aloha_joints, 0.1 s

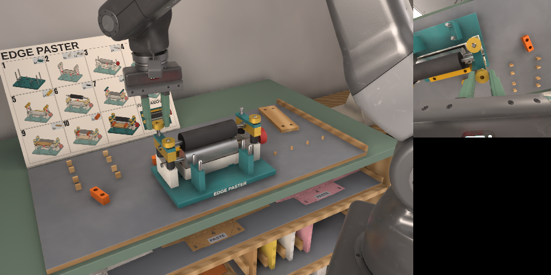R joints 2 39 83 0 58 -138, 570 -81 975, 1 0 -100, 69 73 0, 26. Torso joints 486. Base. Camera 122 483 1319, 44 -76 -48, -87 -49 -4
[0.030, 0.679, 1.452, -0.001, 1.005, -2.416, 0.23, 0.486, 0.000, 0.000, 0.000]

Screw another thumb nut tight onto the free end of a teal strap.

[0.030, 0.693, 1.459, 0.000, 0.986, -2.415, 0.00, 0.486, 0.000, 0.000, 0.000]
